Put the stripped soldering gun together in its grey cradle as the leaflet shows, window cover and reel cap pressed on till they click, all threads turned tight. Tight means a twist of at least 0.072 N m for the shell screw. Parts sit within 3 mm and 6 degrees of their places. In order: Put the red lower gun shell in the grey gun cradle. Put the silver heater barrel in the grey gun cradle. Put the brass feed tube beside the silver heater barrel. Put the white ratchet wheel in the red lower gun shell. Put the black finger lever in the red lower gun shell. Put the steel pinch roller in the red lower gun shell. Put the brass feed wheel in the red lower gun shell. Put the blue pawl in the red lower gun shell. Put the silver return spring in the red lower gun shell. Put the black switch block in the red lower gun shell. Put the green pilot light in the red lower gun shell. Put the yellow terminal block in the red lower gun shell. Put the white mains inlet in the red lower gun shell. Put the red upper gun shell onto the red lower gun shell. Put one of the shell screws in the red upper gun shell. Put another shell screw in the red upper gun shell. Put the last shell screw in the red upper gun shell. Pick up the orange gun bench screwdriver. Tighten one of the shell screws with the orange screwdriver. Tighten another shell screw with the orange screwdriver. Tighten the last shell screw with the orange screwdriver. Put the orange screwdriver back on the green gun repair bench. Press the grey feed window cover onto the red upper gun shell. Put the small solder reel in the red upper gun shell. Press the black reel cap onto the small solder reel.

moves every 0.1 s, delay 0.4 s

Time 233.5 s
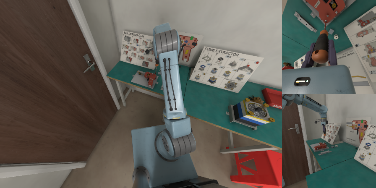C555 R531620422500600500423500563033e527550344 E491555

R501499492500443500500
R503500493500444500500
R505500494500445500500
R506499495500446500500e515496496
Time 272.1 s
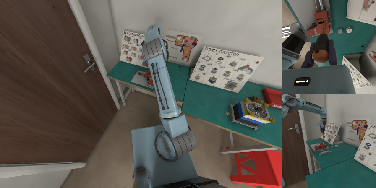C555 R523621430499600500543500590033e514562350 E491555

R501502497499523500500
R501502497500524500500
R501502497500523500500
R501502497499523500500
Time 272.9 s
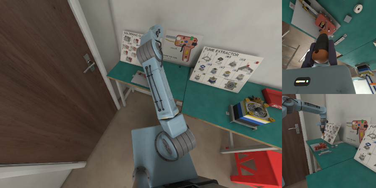C555 R525622428498600501591501542033e509563349 E491555

R500502498499517500500
R500500501500497500500
hold
hold
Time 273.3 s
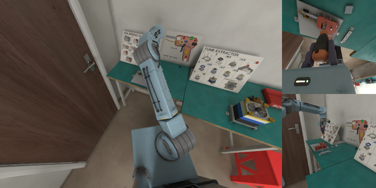C555 R525622427498600502600501508033e505564348 E491555

hold
hold
R500501499500506500500
R500501498499511500500
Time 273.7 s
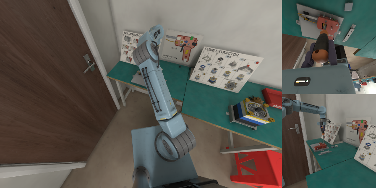C555 R525622426498600502600501507033e506564348 E491555

R500502498499510500500
R500502499500507500500
hold
hold
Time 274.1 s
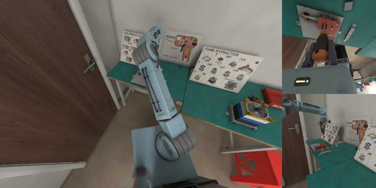C555 R526622426498600501600502499033e505564348 E491555

R499496499499493500500
R499491499500483500500
R499490498500468500500
R499496497500456500500
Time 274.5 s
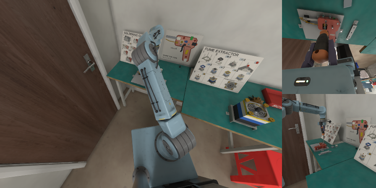C555 R526622426498600502600502493033e505564348 E491555

R499499497500449500500
R498499496500447500500
R496498495500446500500
R495498494500447500500
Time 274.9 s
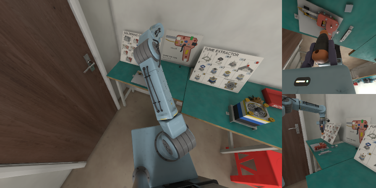C555 R525619425498600501593501537033e508560346 E491555

R495499493501446500500
R495499492501446500500
R495498490500446500500
R495498489500446500500
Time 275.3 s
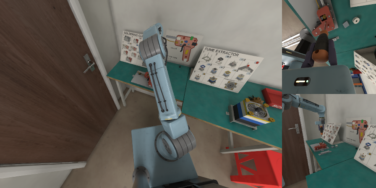C555 R524619423499600501538500593033e514554344 E491555

R496499488500447500500
R496499487500447500500
R497499486501446500500
R498498485501447500500
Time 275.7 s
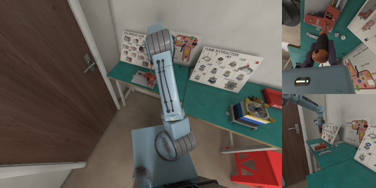C555 R522619419498600501458498591033e519548340 E491555

R499498484501446500500
R500499484500446499500
R502499484500446499500
R503498485501446500500
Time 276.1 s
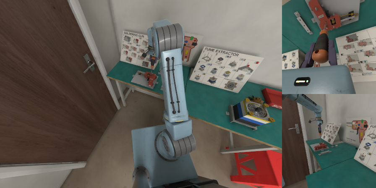C555 R520618413498600501405498532033e525542336 E491555

R505498486501447500500
R506499486500446500500
R506499487500446500500
R507499488501446500500
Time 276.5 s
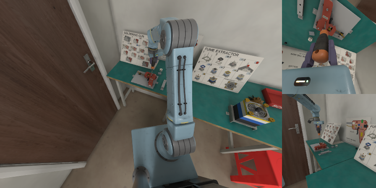C555 R521618406499600501411499454033e532537331 E491555

R507499489501446500500
R508498490501446500500e513495493
R508499491500446500500
R507499493500446500500
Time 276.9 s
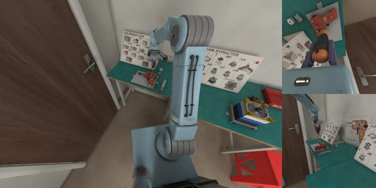C555 R523618400499600501472501404033e539534328 E491555

R507499495501446500500
R506499495501448500500
R504499496500455500500
R503500498500464500500
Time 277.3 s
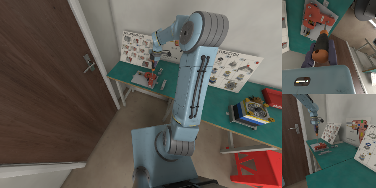C555 R527617396499600501552501414033e546533325 E491555

R502503499500478500500
R501505499500490500500
R500504500
R500502500
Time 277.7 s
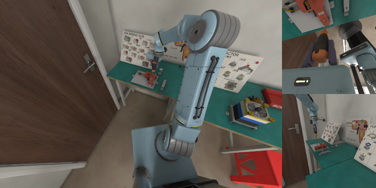C555 R529617395499600501594501466033e551532324 E491555

R500501500500500500500
hold
hold
hold
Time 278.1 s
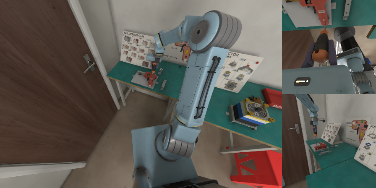C555 R529619395499600501597501474033e552533325 E491555

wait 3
R496502504
R492503507
R493503506
hold
R500501499
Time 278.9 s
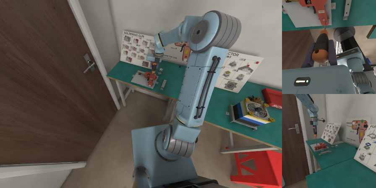C555 R528619395499600501597501474033e552533326 E491555

R500502500
R500502500
R500503500500502500500
R500503498500510500500
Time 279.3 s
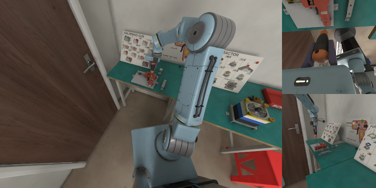C555 R527620397499600501597501474033e551534327 E491555

R499502497500520500500
R497501496500534500500
R496501495500547500500
R494501495500552500500
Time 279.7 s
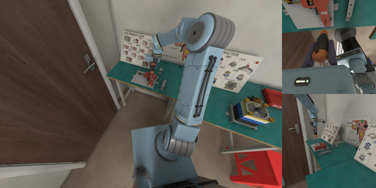C555 R527622396499600501595501468033e551535327 E491555

R494501496500553500500
R493501497500553500500
R492501499500553500500
R492501500500553500500
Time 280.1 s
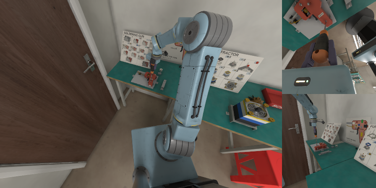C555 R525622395499600502557502418032e545533325 E491555

R492501502500553500500
R493501503500554500500
R494501505500555500500
R495501506500556500500
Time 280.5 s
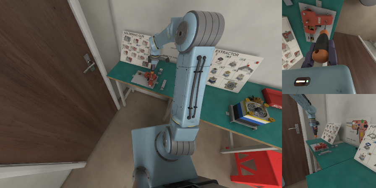C555 R522622394500600502481502402032e538532324 E491555

R496501507500556500500
R498501508500556500500
R500501508500557500500
R501501508500558500500
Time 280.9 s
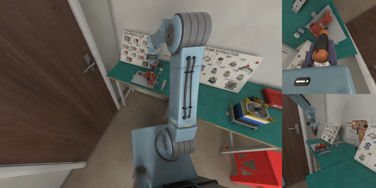C555 R519621396501600502415501447032e531533325 E491555

R503501508500559500500
R504501507500559500500
R506501506500558500500
R507501504500558500500
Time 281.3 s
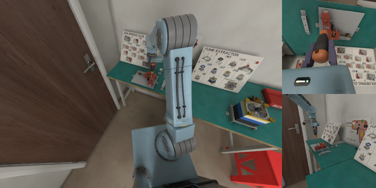C555 R519621399500600501405500530032e524535326 E491555

R508501503500559500500
R508501501499558500500
R508501499499559500500
R508501497500559500500e479508500
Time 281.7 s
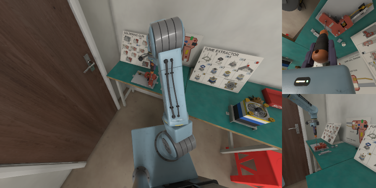C555 R521621401500600501463499593032e517538328 E491555

R507501495500558500500e478508499
R505501494499559500500
R504501493499558500500
R503501492500559500500
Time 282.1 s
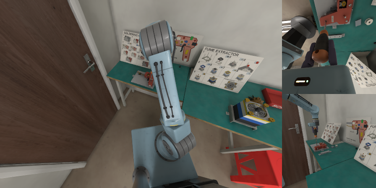C555 R525622401499600500548500588032e510540328 E491555

R501501491500559500500
R499501492500554500500
R499501495499534500500
R499501498499512500500
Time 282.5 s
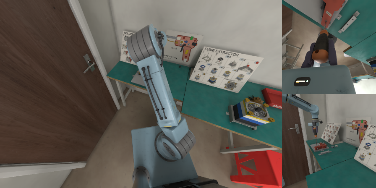C555 R527622399498600501598502518032e500544327 E491555

hold
R500501500
hold
R500498500500497500500
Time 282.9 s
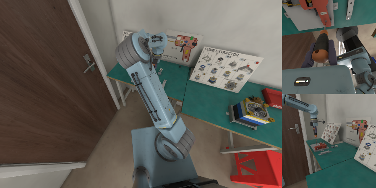C555 R526622396498600501594502466033e493548326 E491555

R500496501500493500500
R501496503499480500500
R501498505499465500500
R500499506500453500500
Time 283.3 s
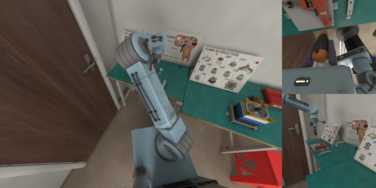C555 R526622396498600501594502467033e493548326 E491555

R499499507501448501500
R497499508500445501500
R496499507500444500500
R494499505500445500500
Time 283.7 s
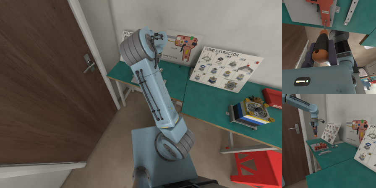C555 R526621398499600500599501514033e500544327 E491555

R494500504500445500500
R493500503500445500500
R492500501500445500500
R492499499500444500500
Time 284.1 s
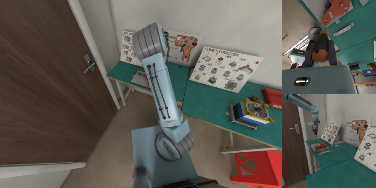C555 R525620401499600500556501583033e509540328 E491555

R493500498500444500500
R493500496500444500500
R494500495500444500500
R495499494500443500500
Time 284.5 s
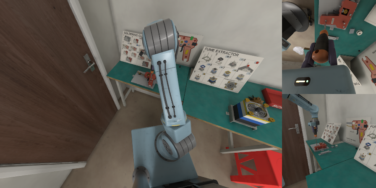C555 R522620402500600500476500597033e516538328 E491555

R497499493500445500500
R498500492500445500500
R500500492500444500500
R502499492500444500500
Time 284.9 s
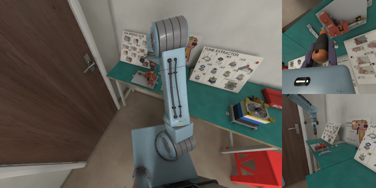C555 R519620400500600501411500546033e523535326 E491555

R503500493500444500500
R504500494500446500500
R505500494500446500500
R506499496501447500500
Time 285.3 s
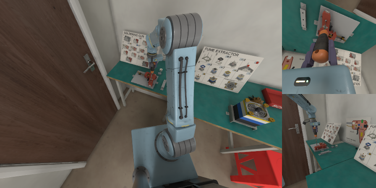C555 R519620396500600501406501465033e530533325 E491555

R507499498500447500500
R508500499500447500500
R508500500500447500500
R507500502500447500500e513502502
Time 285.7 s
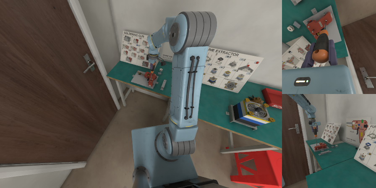C555 R521620394500600502462502408033e537532324 E491555

R506500504500447500500e513503504
R506500505500446500500e515504505
R506500505500447501500
R504502505500455501500
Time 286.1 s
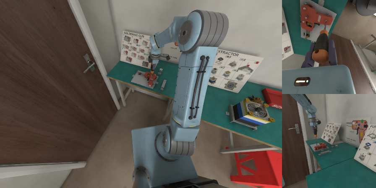C555 R524620394500600502539502408033e543532324 E491555

R502504504500469500500
R500503502500489500500
R499502499500509500500
R498502496500526500500
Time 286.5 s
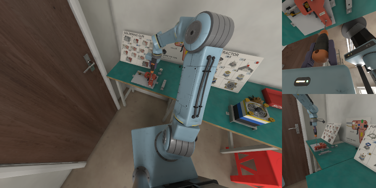C555 R526621396499600501592501460033e550534327 E491555

R496501495500542500500
R495501494500551500500
R494501495500552500500
R493501496500553500500
